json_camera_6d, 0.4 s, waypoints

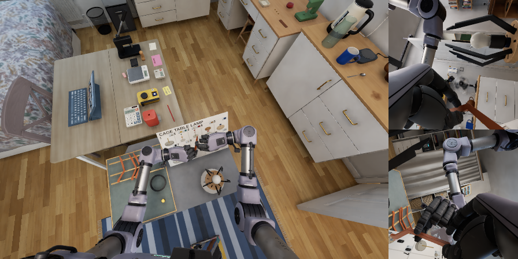R 30 68 740, -72 -6 69, -66 37 -66, 15, tips 15 32 124, 22 62 125, 5 62 126, -11 40 66, -27 38 59. L 1 109 783, 71 -33 63, -70 -25 66, 0, tips 16 -38 124, 21 -57 125, 5 -45 62, -12 -43 56, -28 -40 51. Base. Head 5 69. Camera 1006, 0 -36 -93
{"right": {"position": [0.030, 0.068, 0.740], "rotation": [0.215, 0.927, 0.308, -0.656, 0.370, -0.657], "gripper": 0.015, "thumb": [0.015, 0.032, 0.124], "index": [0.022, 0.062, 0.125], "middle": [0.005, 0.062, 0.126], "ring": [-0.011, 0.040, 0.066], "little": [-0.027, 0.038, 0.059]}, "left": {"position": [0.001, 0.109, 0.783], "rotation": [0.060, 0.909, 0.413, -0.705, -0.254, 0.662], "gripper": 0.000, "thumb": [0.016, -0.038, 0.124], "index": [0.021, -0.057, 0.125], "middle": [0.005, -0.045, 0.062], "ring": [-0.012, -0.043, 0.056], "little": [-0.028, -0.040, 0.051]}, "base": [0.000, 0.000, 0.000], "head": [0.089, 1.199]}

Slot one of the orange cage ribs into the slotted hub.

{"right": {"position": [0.016, 0.067, 0.752], "rotation": [0.213, 0.927, 0.309, -0.655, 0.370, -0.659], "gripper": 0.008, "thumb": [0.015, 0.037, 0.124], "index": [0.022, 0.058, 0.125], "middle": [0.005, 0.056, 0.126], "ring": [-0.011, 0.040, 0.066], "little": [-0.027, 0.038, 0.059]}, "left": {"position": [0.000, 0.109, 0.783], "rotation": [0.059, 0.909, 0.413, -0.705, -0.255, 0.662], "gripper": 0.000, "thumb": [0.018, -0.050, 0.120], "index": [0.020, -0.044, 0.120], "middle": [0.005, -0.045, 0.062], "ring": [-0.012, -0.043, 0.056], "little": [-0.027, -0.040, 0.051]}, "base": [0.000, 0.000, 0.000], "head": [0.089, 1.199]}
